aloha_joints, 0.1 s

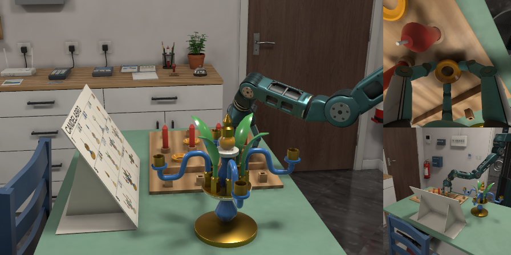R joints -10 40 64 -23 -72 -144, 646 63 35, 0 0 -100, -91 42 0, 50, tips 0 -33 152, 29 17 151, -29 17 152. Torso joints 716. Base. Camera -98 1174 571, 61 -72 -32, -76 -65 -1
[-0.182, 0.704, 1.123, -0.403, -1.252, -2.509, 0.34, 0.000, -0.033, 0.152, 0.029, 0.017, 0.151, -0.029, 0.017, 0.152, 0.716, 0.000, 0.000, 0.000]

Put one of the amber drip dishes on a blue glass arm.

[-0.193, 0.718, 1.198, -0.395, -1.336, -2.543, 0.24, 0.000, -0.012, 0.144, 0.004, 0.002, 0.139, -0.003, 0.002, 0.140, 0.716, 0.000, 0.000, 0.000]
